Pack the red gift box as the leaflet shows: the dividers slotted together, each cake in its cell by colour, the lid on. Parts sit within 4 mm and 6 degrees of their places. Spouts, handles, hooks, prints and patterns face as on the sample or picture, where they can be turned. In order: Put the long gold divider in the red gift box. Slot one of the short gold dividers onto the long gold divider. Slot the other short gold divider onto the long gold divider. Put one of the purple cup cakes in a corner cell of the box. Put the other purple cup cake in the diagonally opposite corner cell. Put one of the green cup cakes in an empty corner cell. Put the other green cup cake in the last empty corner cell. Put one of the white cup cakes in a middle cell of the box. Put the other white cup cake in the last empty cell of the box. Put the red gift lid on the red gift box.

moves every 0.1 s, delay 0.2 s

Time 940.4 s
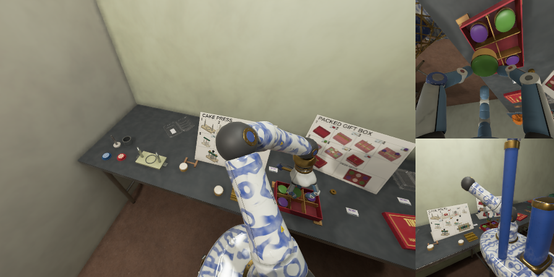C547 R606663320525594476594483531044t500467647i529517647m479512644e519567311

R530508488500518499500
R527512489500517500500e530520517
R527522489500510500500
R525530489
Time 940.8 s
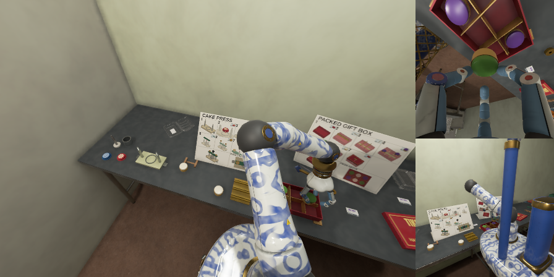C547 R619666314518593469598482504044t500467647i529517647m479512644e533573319

R517528493
R507521497
R501511499
hold
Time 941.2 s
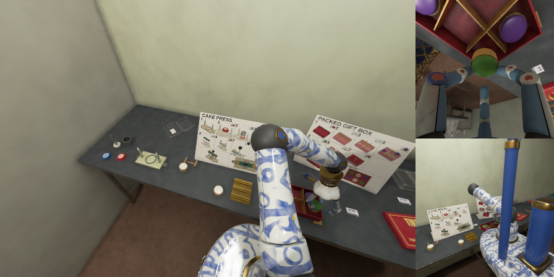C547 R628678310516593468598483498044t500467647i529517647m479512644e545581324

hold
hold
hold
R502504499
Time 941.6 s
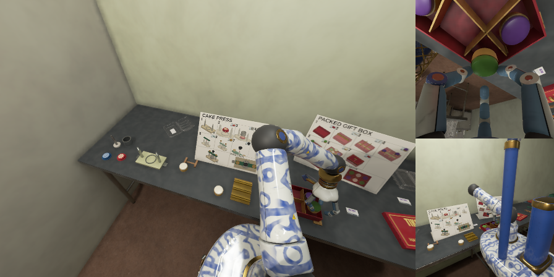C547 R628680310516593468598482499044t500467647i529517647m479512644e546583325

R503510498t500506499i493492497
R503513498
R502513499
R501512500
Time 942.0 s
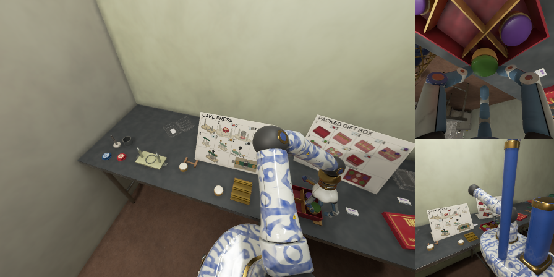C547 R629683310516593468598482499044t500467647i529517647m479512644e547584325

R500512500e502509503
R500510500
R500507500t500505499i495494498
R500504500t500502499i498498499
